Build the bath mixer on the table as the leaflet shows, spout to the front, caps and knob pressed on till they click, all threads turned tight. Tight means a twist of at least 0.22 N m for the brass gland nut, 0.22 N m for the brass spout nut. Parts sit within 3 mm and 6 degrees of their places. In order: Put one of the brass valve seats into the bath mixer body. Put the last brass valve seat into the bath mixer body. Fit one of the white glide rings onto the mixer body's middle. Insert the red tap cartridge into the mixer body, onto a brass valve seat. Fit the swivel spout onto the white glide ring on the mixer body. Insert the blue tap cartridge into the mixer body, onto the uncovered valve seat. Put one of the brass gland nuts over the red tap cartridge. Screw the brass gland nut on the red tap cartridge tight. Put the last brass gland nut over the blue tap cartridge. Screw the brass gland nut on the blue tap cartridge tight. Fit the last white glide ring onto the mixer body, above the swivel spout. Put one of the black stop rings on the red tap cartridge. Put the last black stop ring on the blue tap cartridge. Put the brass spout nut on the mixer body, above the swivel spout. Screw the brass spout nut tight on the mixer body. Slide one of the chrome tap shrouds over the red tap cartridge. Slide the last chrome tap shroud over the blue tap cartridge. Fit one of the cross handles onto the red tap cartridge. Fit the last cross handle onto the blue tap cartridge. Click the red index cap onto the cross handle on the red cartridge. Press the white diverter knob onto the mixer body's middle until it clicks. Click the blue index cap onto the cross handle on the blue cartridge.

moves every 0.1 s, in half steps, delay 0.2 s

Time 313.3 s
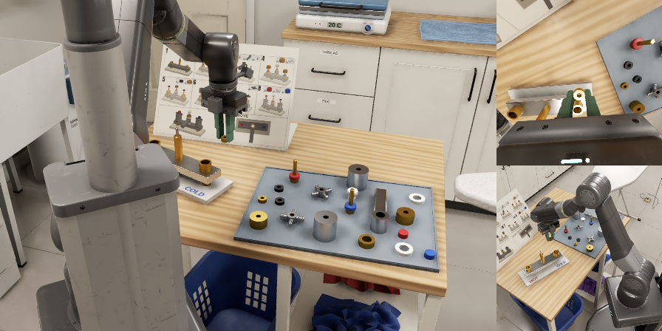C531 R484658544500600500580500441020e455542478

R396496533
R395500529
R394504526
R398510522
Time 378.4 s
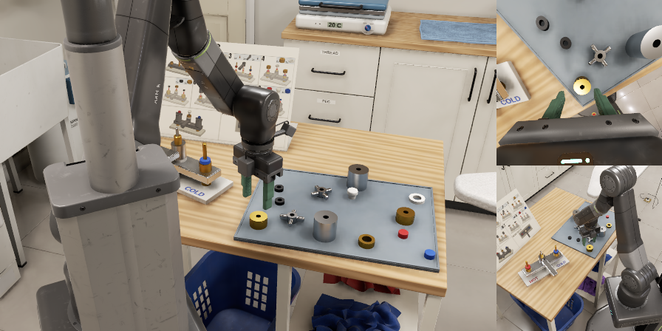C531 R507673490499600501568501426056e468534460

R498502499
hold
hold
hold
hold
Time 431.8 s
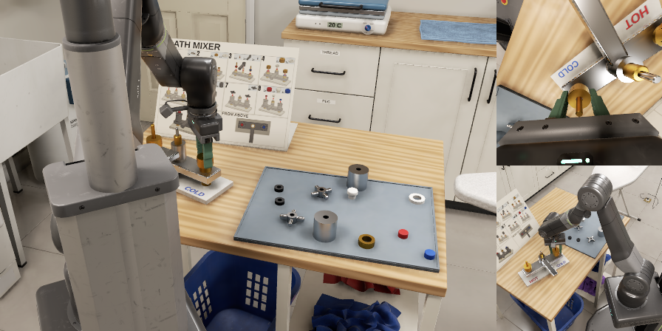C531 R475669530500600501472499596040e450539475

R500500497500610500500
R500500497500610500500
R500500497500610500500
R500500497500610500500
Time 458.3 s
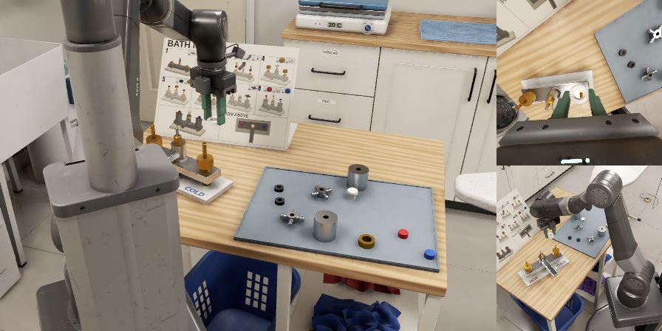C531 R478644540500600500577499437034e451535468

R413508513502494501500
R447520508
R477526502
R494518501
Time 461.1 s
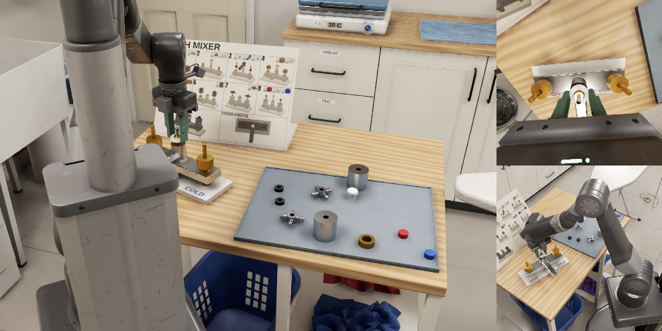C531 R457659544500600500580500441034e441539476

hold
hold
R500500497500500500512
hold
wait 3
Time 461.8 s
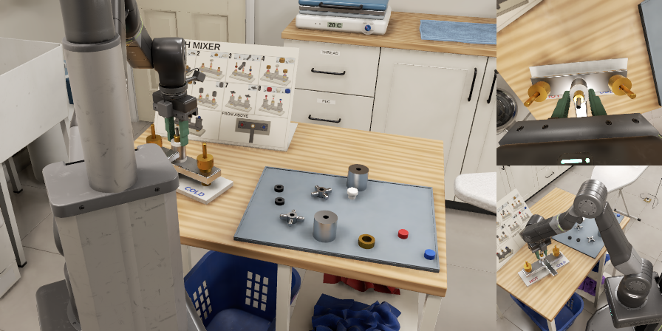C531 R457661543500600500580500441034e441540477

hold
R498484499
R498462499
R500444497
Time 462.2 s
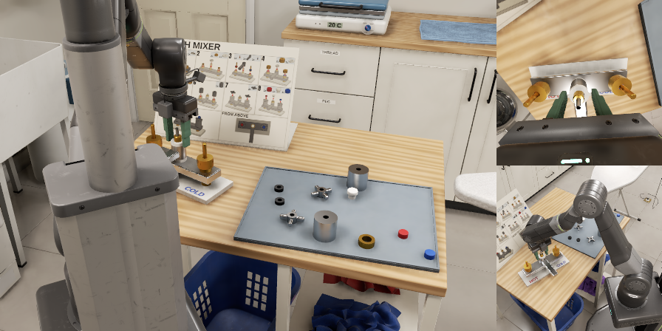C531 R457661543500600500580500441046e441540477

R502438494
R516448493
R542470488
R566492480
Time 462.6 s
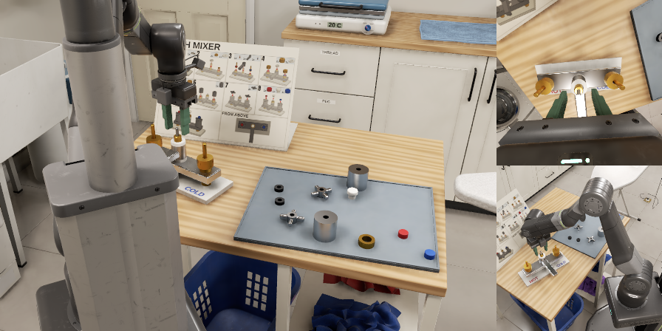C531 R457651543500600500580500441046e441536471

R584512474
R593524473
R593530473
R591534472
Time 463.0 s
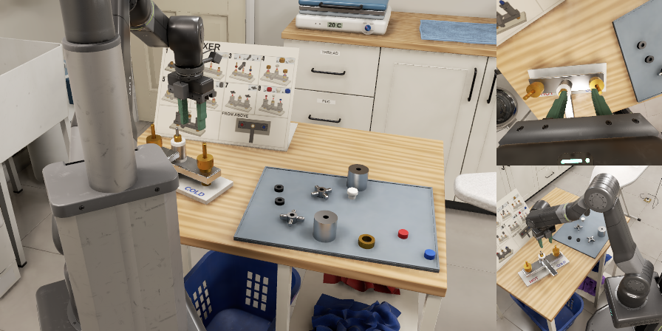C531 R470649540500600500580500441046e447535469

R590536471
R588540472
R587542474
R587544474
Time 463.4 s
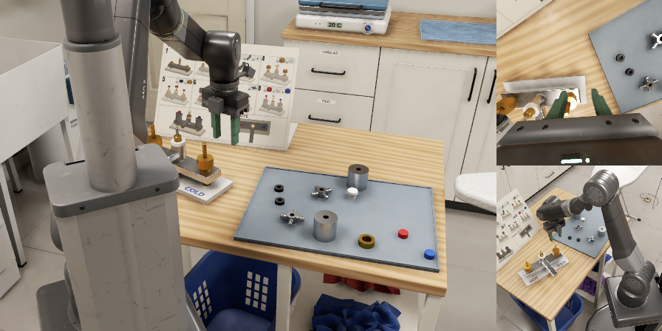C531 R490656534500600500580501441046e457538472

R584546474
R579550475
R570554478
R553552484
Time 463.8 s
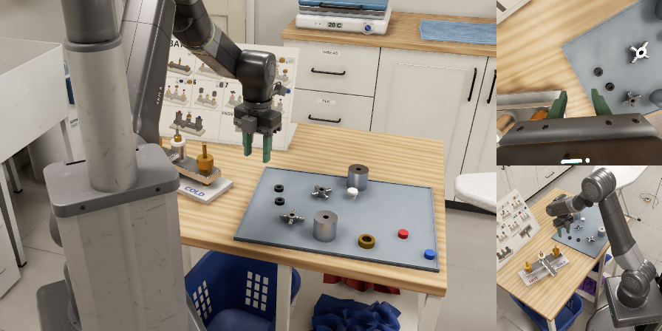C531 R510666529500600500580500441046e468544476

R526544491
R507528495
hold
R498500499
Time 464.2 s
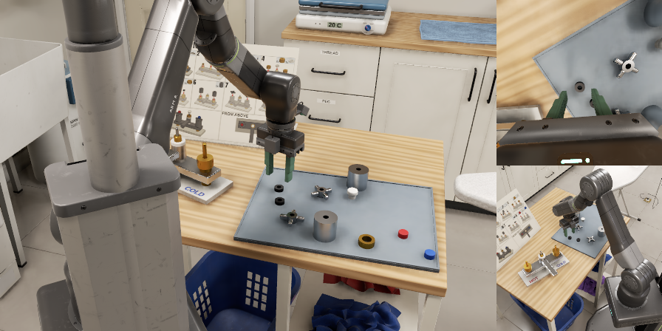C531 R521678526500600500580500441046e477550481

hold
hold
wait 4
R498512499500500500492
R498526499
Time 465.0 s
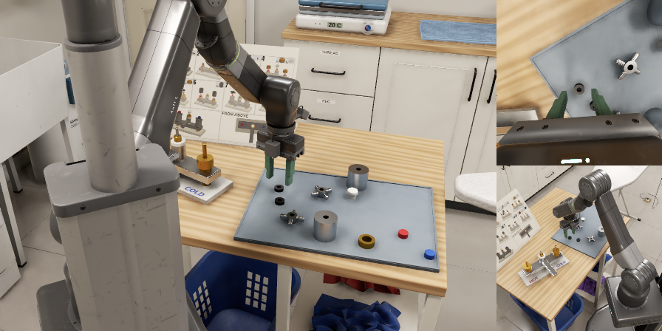C531 R521679526500600500580500441046e478551482

R498530499
R500524500
R498514499
hold
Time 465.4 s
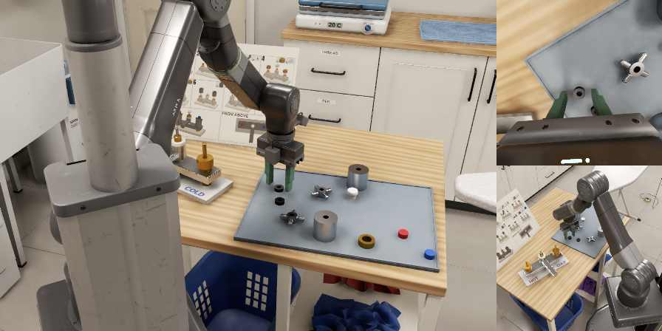C531 R521684526500600500580500441038e479554484

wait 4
R498498499500500500476
hold
hold
hold
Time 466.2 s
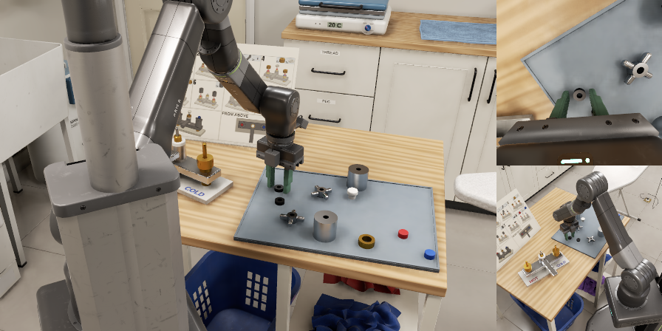C531 R521686526500600500580500441038e479555485

hold
hold
R497486500
R493464502500500500492
R474444509
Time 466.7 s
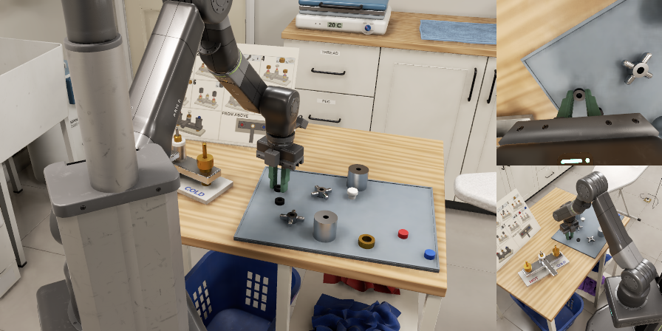C531 R521686526500600500580500441021e479555485

R445436522
R422438531
R412444536
R408450538
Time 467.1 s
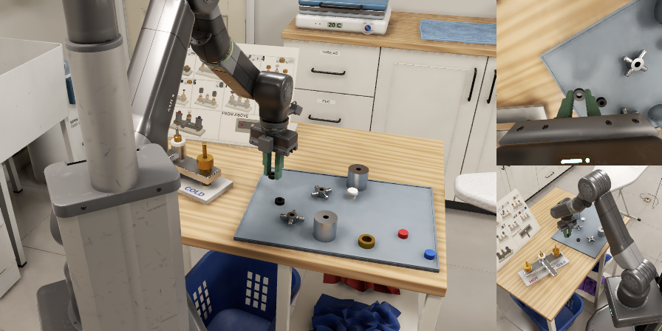C531 R515675529500600500580500441021e473549481

R407454537
R405456535
R404458534
R402460536
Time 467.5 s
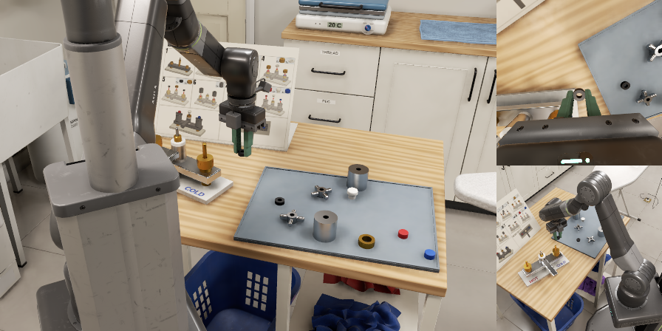C531 R496664537500600500580500441021e460543478

R402462536
R401464534
R401466532
R399468533
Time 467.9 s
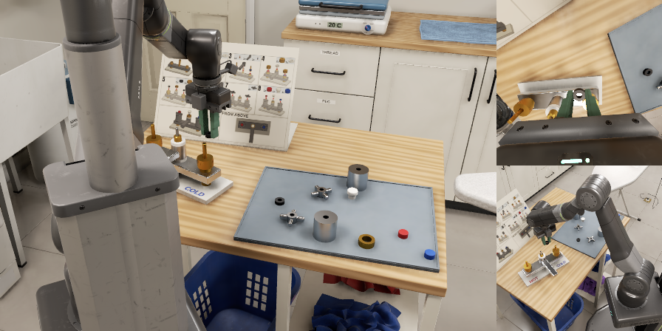C531 R475656545500600500580500441021e449540477

R398470532
R402480527
R413492523
R436508517
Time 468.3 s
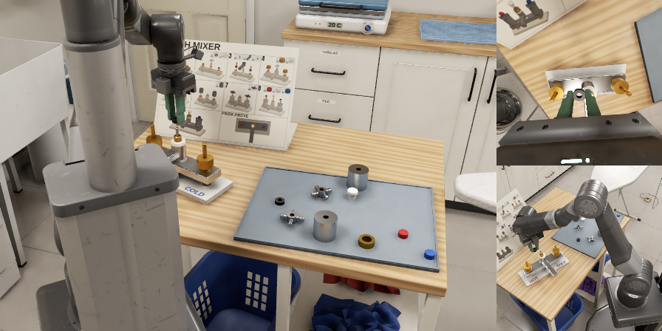C531 R453649553500600500580500441021e439540476

R467524509
R489526501
hold
hold
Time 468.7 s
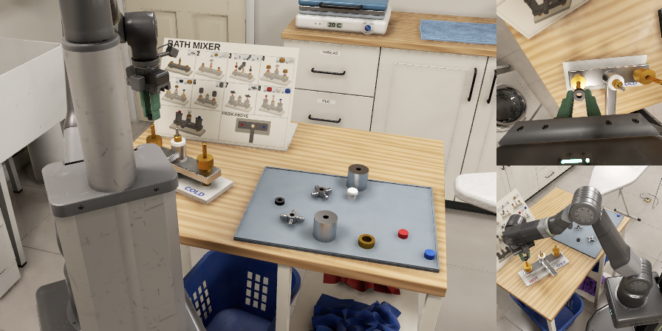C531 R439651557500600500580500441021e433542479

hold
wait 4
R500504497
R501508496
R500514497
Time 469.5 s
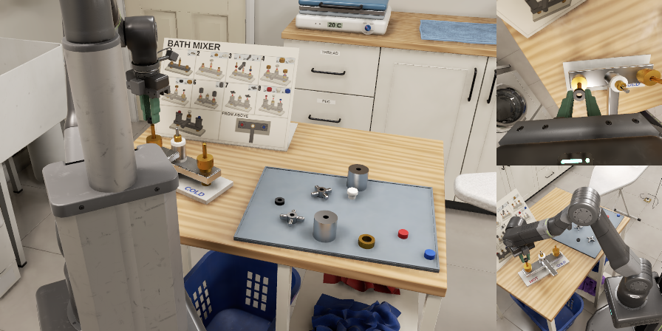C531 R438652557500600500580500441021e433542480

R501516498
R500512497
R500502497
hold
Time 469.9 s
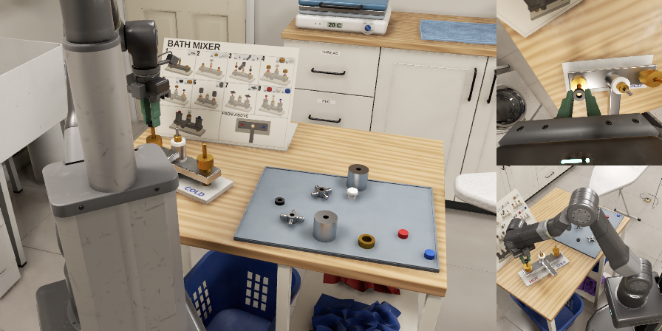C531 R439655557500600500580500441021e433543481

hold
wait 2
R500518497
R500536497
R500540497
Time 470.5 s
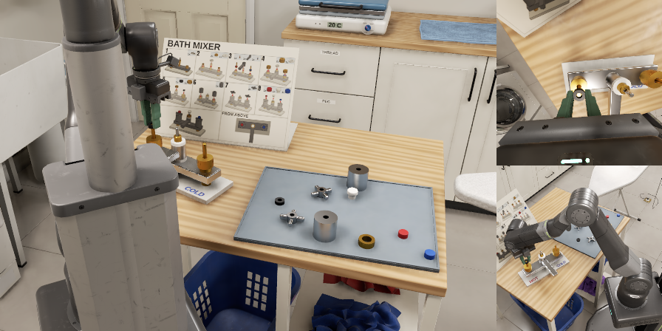C531 R439656557500600500580500441021e433544481

R500532497
R500518497
hold
hold
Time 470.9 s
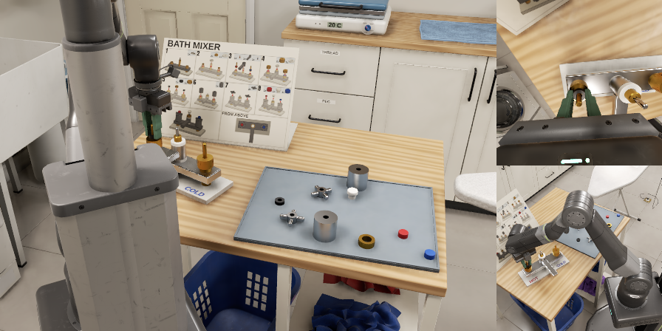C531 R439664557500600500580500441021e432546485

R500500497500500500517
hold
hold
hold
hold
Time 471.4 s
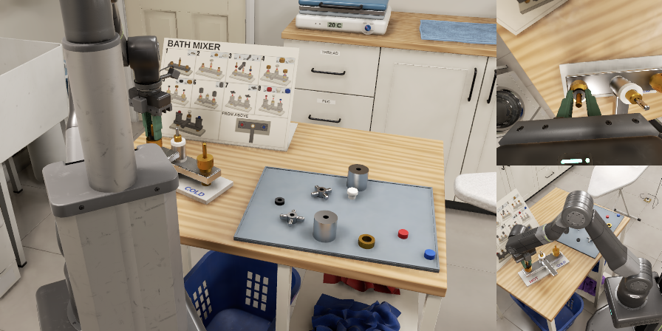C531 R439664557500600500580500441032e432547486

hold
R500484497
R498462499
R503440497
R508426494
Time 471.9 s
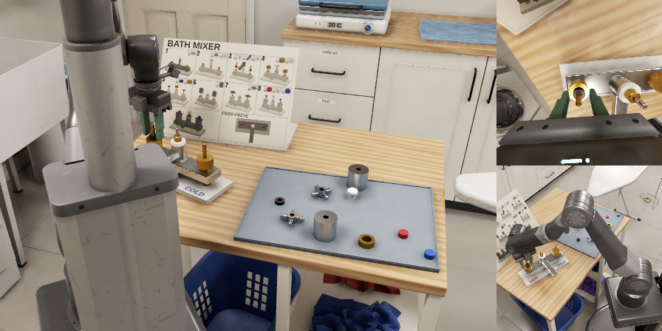C531 R439662557500600500580500441038e432546485

R527432486
R553450477
R578474466
R589492459
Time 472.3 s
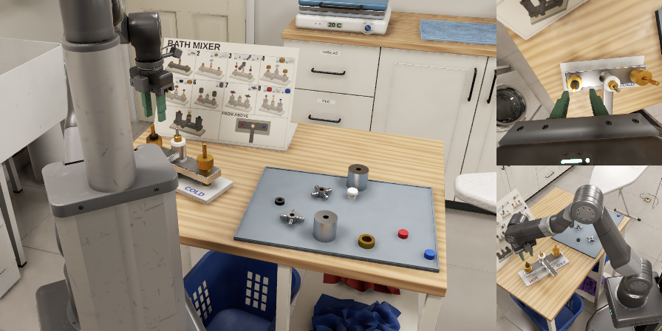C531 R443648555500600500580500441038e434541478

R593506455
R591512454
R589518452
R588522451
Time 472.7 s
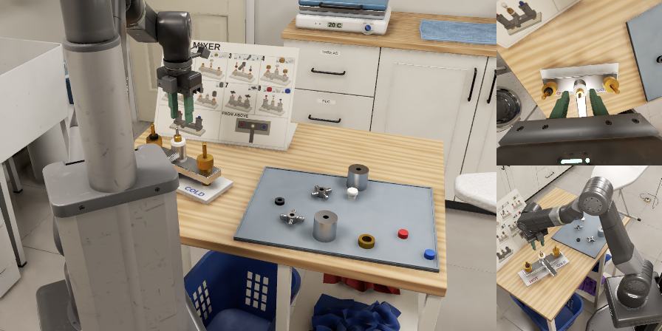C531 R462648547499600500580501441038e442537472

R588524451
R586528450
R584530450
R582532449
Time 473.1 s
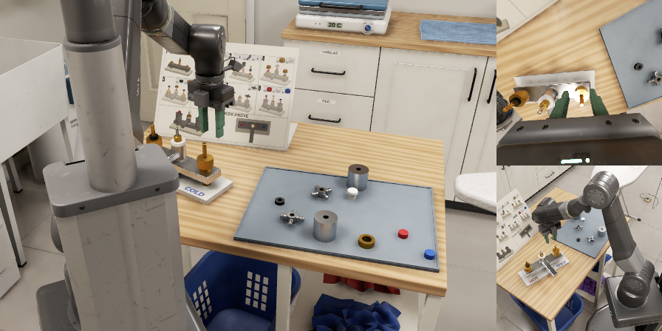C531 R482653536499600500580501441038e451536470

R581534447
R581538447
R578540448
R575542448
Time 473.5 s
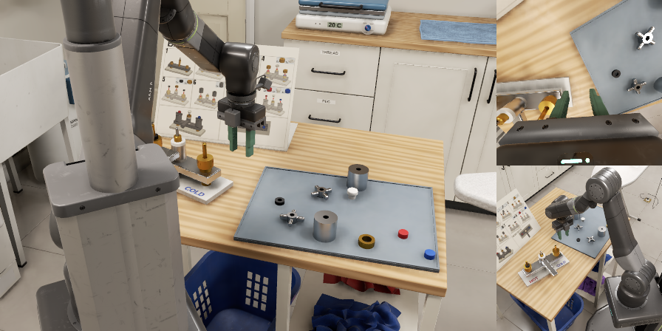C531 R500661526499600500580501441038e460538470

R571546450
R565552453
R546552463
R522544480
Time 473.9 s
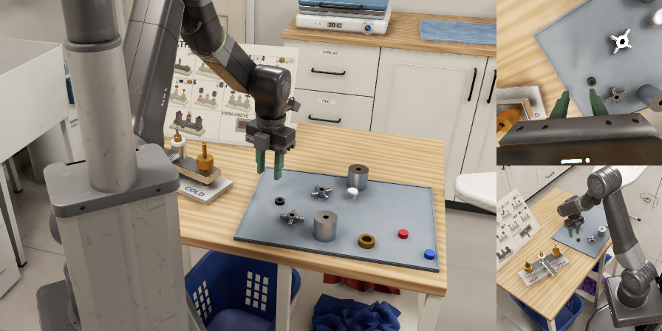C531 R516671515499600500580501441038e472542472

R506528492
R500512497
hold
hold
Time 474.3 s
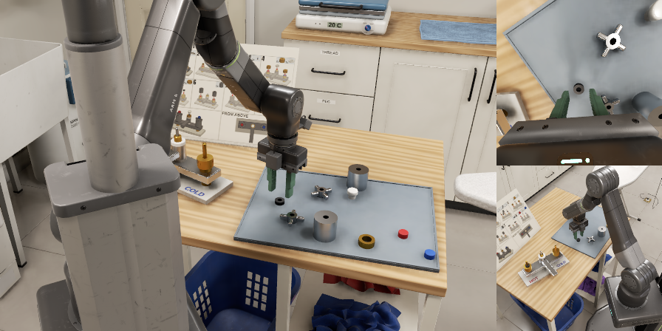C531 R521679511500600500580500441038e479546475

hold
hold
hold
R497498500
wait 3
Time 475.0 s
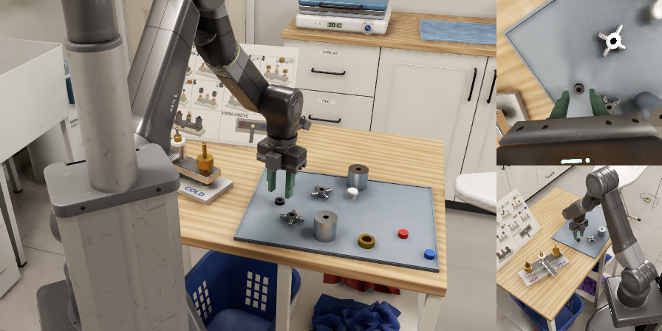C531 R521679511500600500580500441038e479546475

R498514499
R498528499
R498530499
R498524499
R498514499
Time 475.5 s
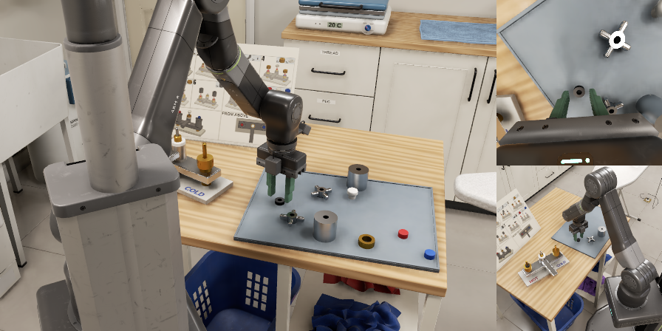C531 R521683511500600500580500441038e480548477

hold
hold
hold
R498498499500500500476
hold
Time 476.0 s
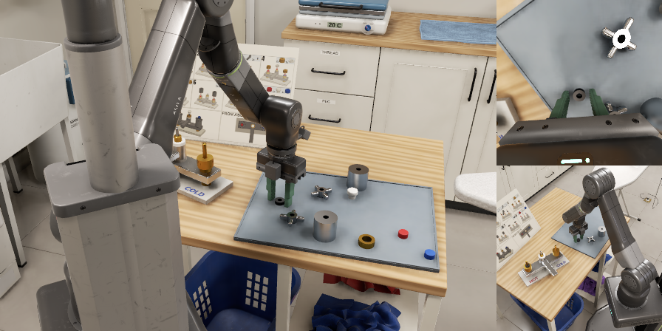C531 R521686511500600500580500441038e481550479

hold
hold
hold
hold
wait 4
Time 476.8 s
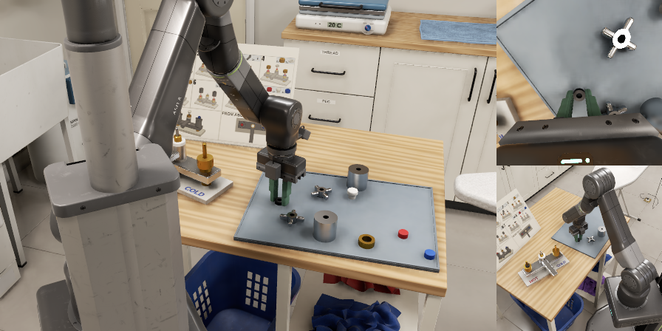C531 R521686511500600500580500441022e481550479

R497486500501500498492
R494466501
R479446506
R459434515
R441430521
R430434525
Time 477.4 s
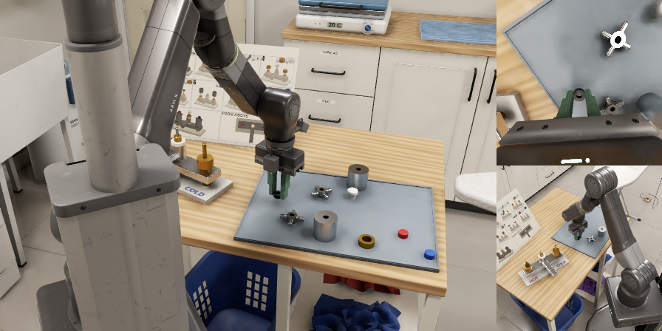C531 R519679512500600500580500441022e477546475

R426440526
R424442528
R423444530
R422448531
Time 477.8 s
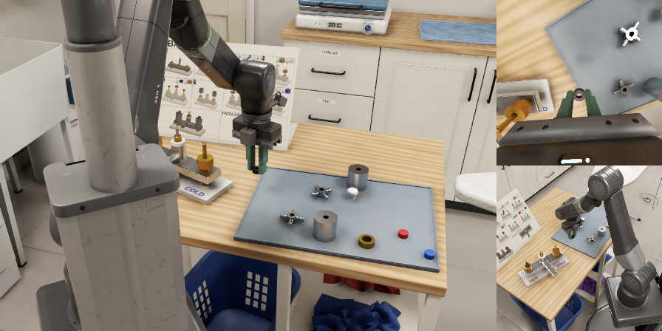C531 R505665518501600500580500441022e465538469

R422452531
R421454533
R426464529
R438482524
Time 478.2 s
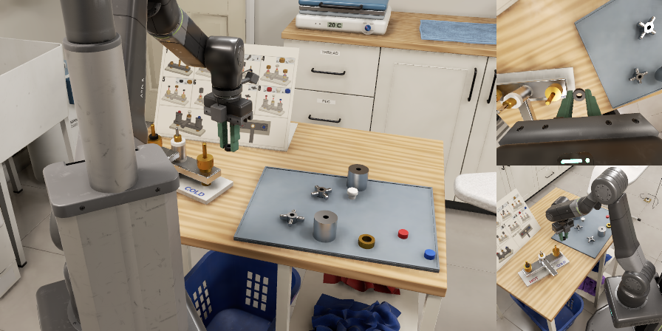C531 R488654525501600500580500441022e454533464

R459502515
R481520507
R494522501
hold
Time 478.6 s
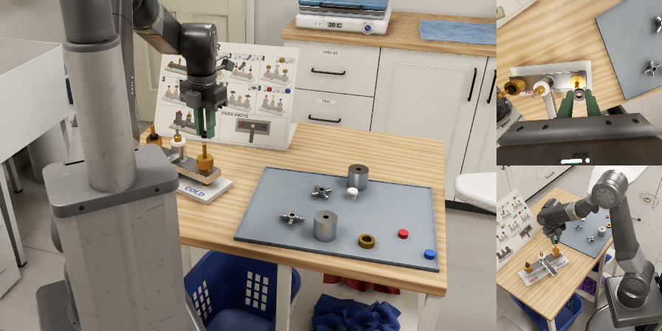C531 R475649530501600500580500441022e448533463

R500500497
hold
hold
hold
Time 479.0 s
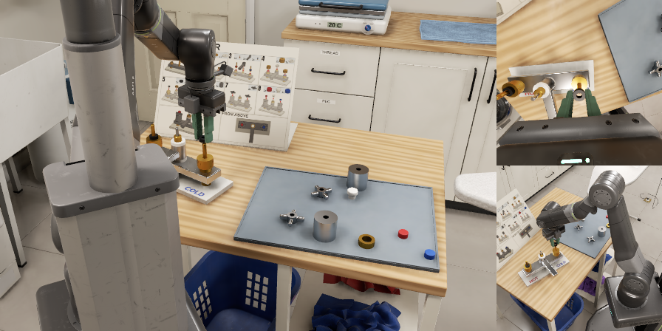C531 R475652530500600500580500441022e448533465

R500504497
R500508497
R498514499
R498516499
R498512499
hold
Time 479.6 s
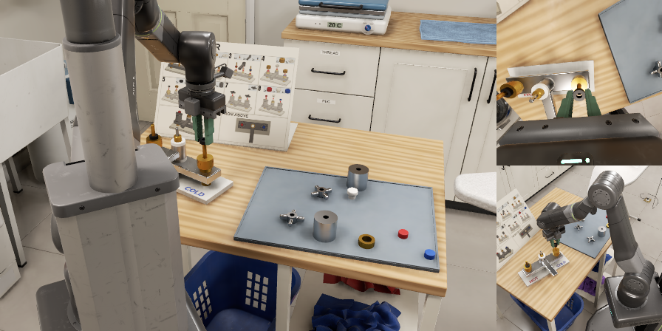C531 R475654530500600500580500441022e449534466

R500498497
hold
hold
hold
R498518499
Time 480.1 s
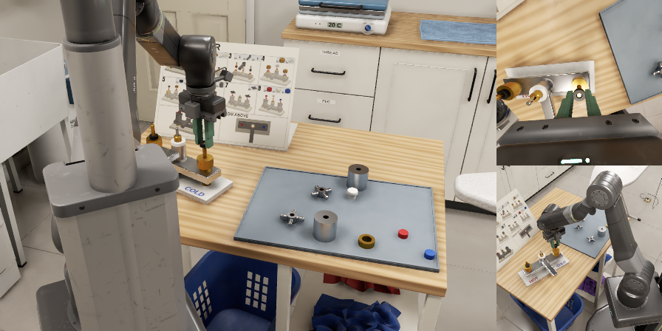C531 R475656530500600500580500441022e449535467

R498536499
R500540497
R500532497
R500518497
hold
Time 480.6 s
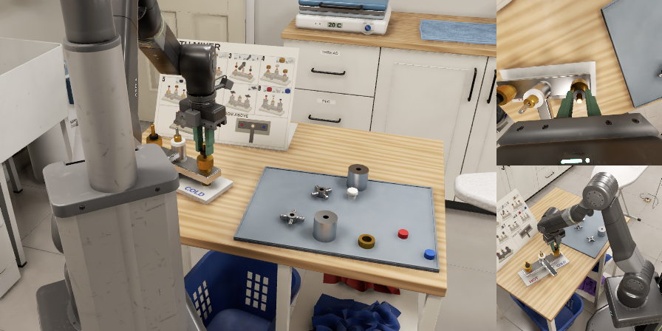C531 R475662530500600500580500441022e449537471

hold
R498500499500500500528
hold
hold
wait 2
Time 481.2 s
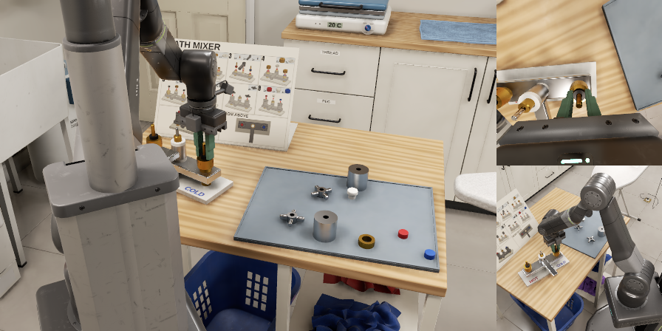C531 R475664530500600500580500441022e450538473

hold
R500484497
R500460497
R501442496
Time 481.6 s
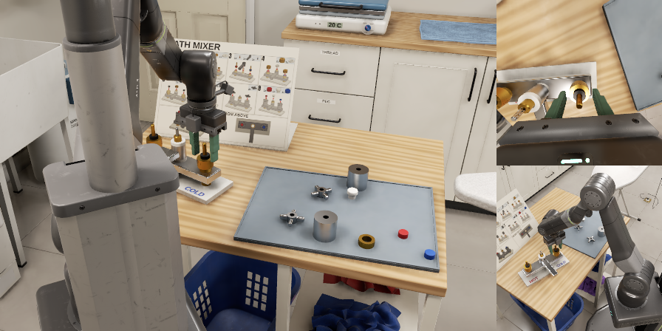C531 R475665530500600500580500441050e450538473

R502438494
R520448483
R548464467
R571480453
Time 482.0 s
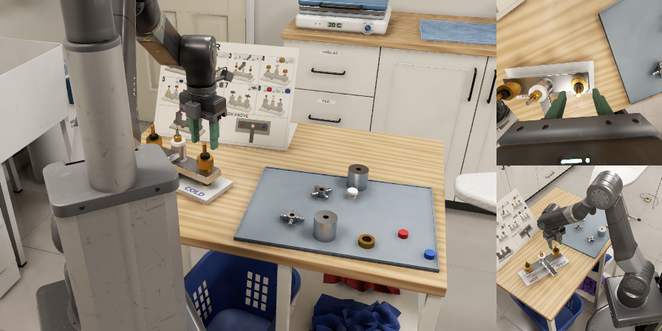C531 R475654530500600500580500441050e449534466

R583494444
R587504443
R587510443
R584512443
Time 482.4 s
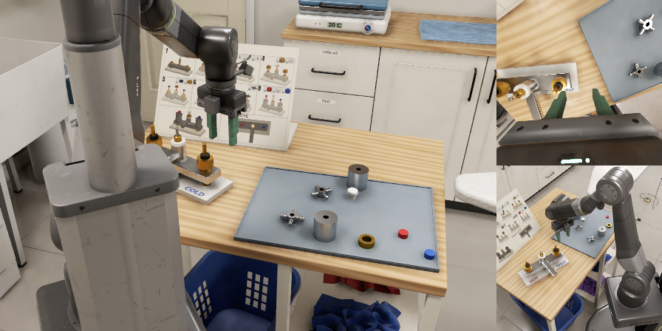C531 R489649521500600500580500441050e454531459

R584514443
R586518441
R587520443
R586522444
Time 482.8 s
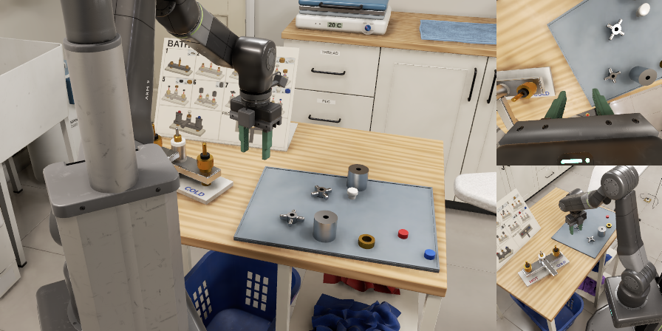C531 R508652509500600500580501441050e462532457

R585522446
R583524444
R583526444
R583528444
